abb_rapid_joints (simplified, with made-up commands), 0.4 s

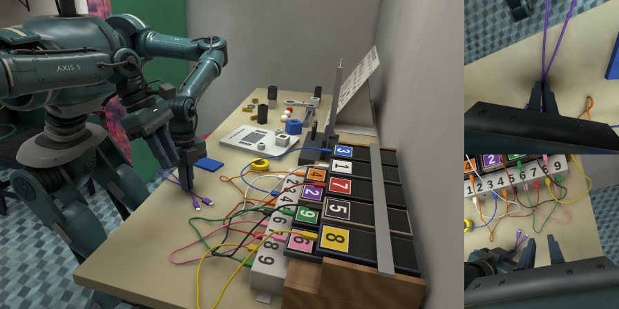R joints 112 63 -107 130 76 -76 69, 427 -232 170, 42 0 -91, 0 -100 0, 24. L joints 89 -1 -106 89 85 -70 57, 396 -94 20, 7 -6 -100, 56 83 -1, 5. Torso joints 348. Base. Camera 751 -797 503, -28 85 -45, 95 31 1
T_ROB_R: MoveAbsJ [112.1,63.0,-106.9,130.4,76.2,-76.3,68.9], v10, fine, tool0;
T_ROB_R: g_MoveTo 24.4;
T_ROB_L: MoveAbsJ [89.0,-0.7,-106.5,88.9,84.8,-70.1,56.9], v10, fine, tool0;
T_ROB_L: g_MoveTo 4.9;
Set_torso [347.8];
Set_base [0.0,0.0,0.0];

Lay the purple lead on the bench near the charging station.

T_ROB_L: MoveAbsJ [88.4,-1.1,-106.8,88.0,84.4,-69.7,56.5], v20, fine, tool0;
T_ROB_L: g_MoveTo 31.9;
Set_base [0.0,0.1,0.0];
